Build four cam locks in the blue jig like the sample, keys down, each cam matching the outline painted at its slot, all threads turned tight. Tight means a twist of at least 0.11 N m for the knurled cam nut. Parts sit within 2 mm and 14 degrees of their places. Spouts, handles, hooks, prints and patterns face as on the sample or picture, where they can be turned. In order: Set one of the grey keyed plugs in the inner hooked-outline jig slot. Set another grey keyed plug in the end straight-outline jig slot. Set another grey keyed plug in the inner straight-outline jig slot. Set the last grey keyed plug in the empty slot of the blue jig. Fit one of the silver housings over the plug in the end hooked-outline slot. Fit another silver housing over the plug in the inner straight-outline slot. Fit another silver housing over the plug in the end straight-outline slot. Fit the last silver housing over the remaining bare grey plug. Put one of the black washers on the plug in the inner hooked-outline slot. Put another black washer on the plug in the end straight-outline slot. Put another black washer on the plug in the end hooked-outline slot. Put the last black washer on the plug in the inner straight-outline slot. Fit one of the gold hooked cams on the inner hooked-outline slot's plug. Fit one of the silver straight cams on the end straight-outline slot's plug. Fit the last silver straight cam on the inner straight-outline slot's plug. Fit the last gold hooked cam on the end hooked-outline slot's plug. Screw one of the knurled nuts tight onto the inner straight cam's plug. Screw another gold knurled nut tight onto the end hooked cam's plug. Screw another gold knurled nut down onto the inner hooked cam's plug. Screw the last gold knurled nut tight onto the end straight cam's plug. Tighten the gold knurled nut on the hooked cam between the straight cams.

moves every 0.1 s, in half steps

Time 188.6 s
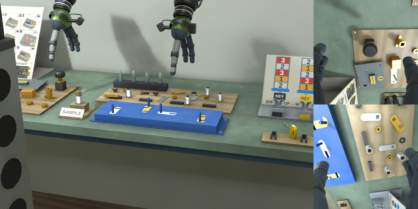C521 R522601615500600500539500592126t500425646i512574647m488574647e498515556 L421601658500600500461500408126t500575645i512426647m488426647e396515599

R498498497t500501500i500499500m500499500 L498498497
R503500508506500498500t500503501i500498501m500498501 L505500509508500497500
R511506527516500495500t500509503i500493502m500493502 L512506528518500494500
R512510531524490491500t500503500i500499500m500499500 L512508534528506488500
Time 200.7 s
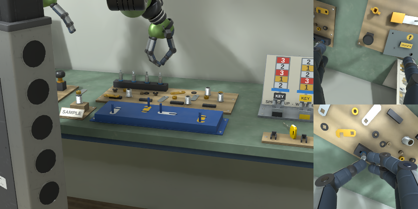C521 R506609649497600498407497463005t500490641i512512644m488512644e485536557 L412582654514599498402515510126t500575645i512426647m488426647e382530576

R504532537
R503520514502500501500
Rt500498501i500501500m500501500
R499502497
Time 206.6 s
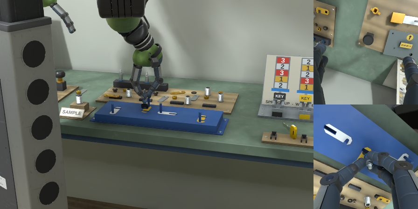C521 R495616589495600498407494463000t500492645i512511647m488509647e486531503 L412582654514599498402515510126t500575645i512426647m488426647e383530576

hold
R500504500499506502500
R500508500499510502500
R500512500
R500512500
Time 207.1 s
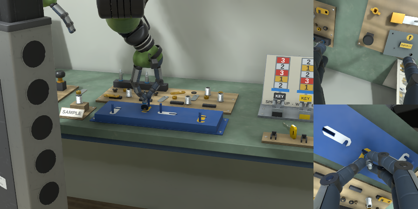C521 R495617589494600498406494465000t500492645i512511647m488509647e485531503 L412582654514599499402515510126t500575645i512426647m488426647e383530576

R500516500
R500520500
R500522500
R499524502
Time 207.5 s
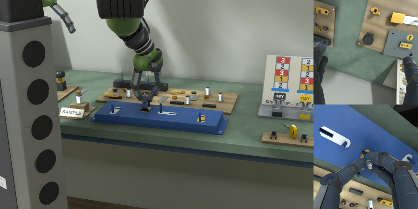C521 R495620589494600498406493467000t500492645i512511647m488509647e485532505 L412582654514599499402515510126t500575645i512426647m488426647e383530576

R500522500
R499520502
R500514500
hold
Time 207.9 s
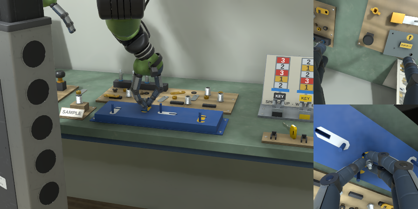C521 R495624589494600498406493467000t500492645i512511647m488509647e485532506 L412582654514599499402515510126t500575645i512426647m488426647e383530576

hold
hold
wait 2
R500502500
hold
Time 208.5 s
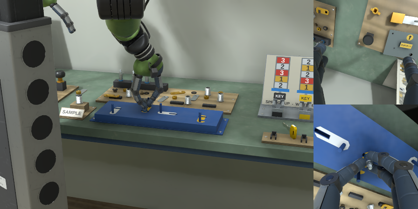C521 R495624589494600498406493467000t500493645i512510647m488509647e485532506 L412582654514599499402515510126t500575645i512426647m488426647e383530576

hold
hold
Rt500504498i500495498m500496498
Rt500499499i500499499m500500499
Rt500493500i500504500m500505500
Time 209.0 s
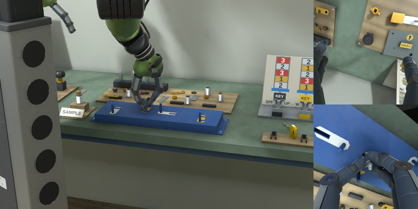C521 R495624590494600498406493467000t500492645i512510647m488509647e485532506 L412582654514599499402515510126t500575645i512426647m488426647e383530576

Rt500491500i500506500m500507500
Rt500491500i500506500m500507500
Rt500495500m500504500
Ri500501500
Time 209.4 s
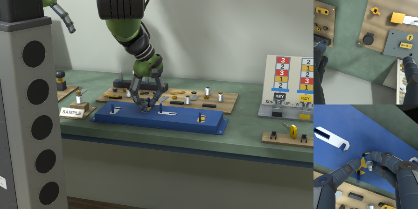C521 R495624589494600498406493467016t500483645i512516646m488516646e485532506 L412582654514599499402515510126t500575645i512426647m488426647e383530576

hold
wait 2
R500478500t500498500i500502500m500502500
R499456504
R496434524
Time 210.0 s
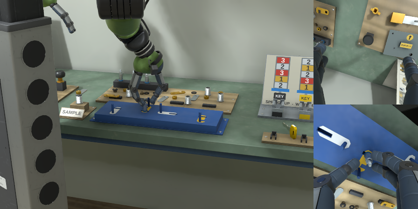C521 R495621590494600498406493467019t500481645i512517647m488518646e485532505 L412582654514599499402515510126t500575645i512426647m488426647e383530576

R490428551
R483442587
R478462620
R475478642499500497500
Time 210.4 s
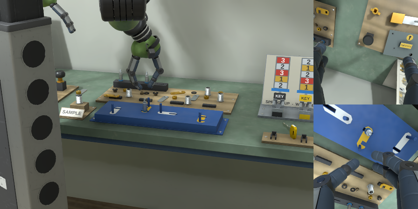C521 R493612603494600498406494467020t500480645i512518647m488518646e486534512 L412582654514599499402515510126t500575645i512426647m488426647e383530576

R473486652
R472488657
R470490656501500498500
R471490654
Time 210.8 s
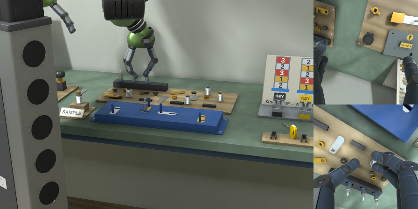C521 R488611627495600498406495467020t500480645i512518647m488518646e484538535 L412582654514599498402515510126t500575645i512426647m488426647e382530576

R471490654
R473490652501500498500
R473492648
R478508623
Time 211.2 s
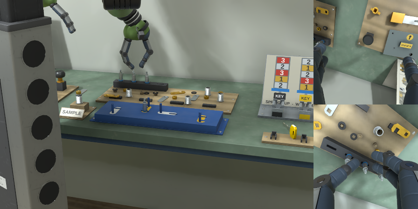C521 R485610648496600498406495467020t500480645i512518647m488518646e481536559 L412582654514599499402515510126t500575645i512426647m488426647e382530576

R484522588501500498500
R491524549
R496516521503500499500
hold
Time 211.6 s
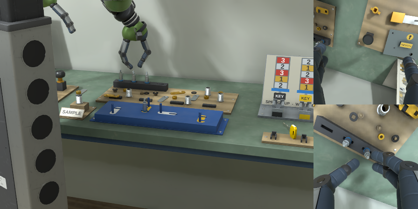C521 R483613659496600498406496467020t500480645i512518647m488518646e479532572 L412582654515599498402515510126t500575645i512426647m488426647e382530576

hold
hold
hold
R498504499
R498510499
